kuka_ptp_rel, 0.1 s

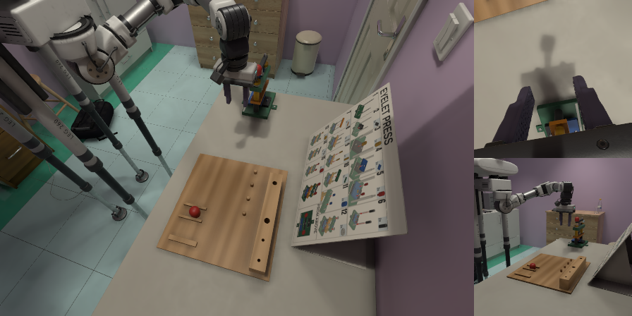R joints -61 109 84 110 70 90 43, 692 31 195, 0 1 -100, -100 5 0, 44. Torso joints 610. Base. Camera 851 -489 639, -19 56 -81, 97 26 -5

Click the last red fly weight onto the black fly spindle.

PTP_REL {A1 2.78, A2 -0.43, A3 0.88, A4 1.27, A5 0.77, A6 -1.01, A7 -3.75}
